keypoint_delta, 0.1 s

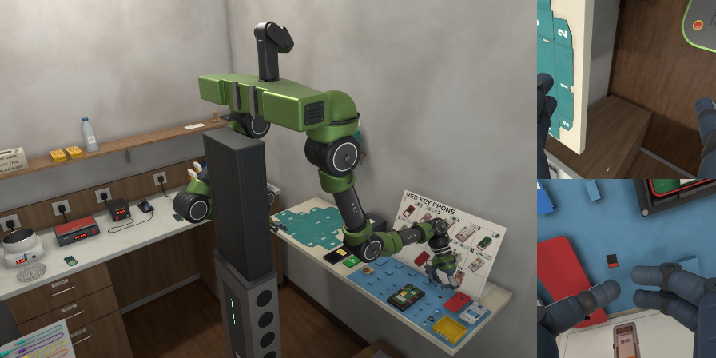R 603 994 1112, -1 100 0, -41 -1 91, 9, tips 0 -14 130, 12 12 131, -12 12 130. L -32 921 1382, 33 89 30, -66 45 -60, 126, tips 0 75 145, 12 -74 147, -12 -74 147. Base. Camera 1931, -2 41 91, 100 6 0

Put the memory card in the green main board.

R503503498500499501505500494t500500500i500499500m500500500 L500500500500500500500500500
